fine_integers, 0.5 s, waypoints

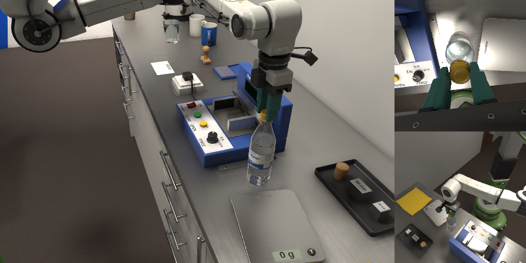R 440 -588 220, 0 -1 -100, -66 -75 1, 31. Camera -306 -769 684, 73 36 -57, 45 -89 1
44046,-58807,21960,29285,-11149,23,3064

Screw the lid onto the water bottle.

44134,-58717,19863,22029,-22347,-15,1786
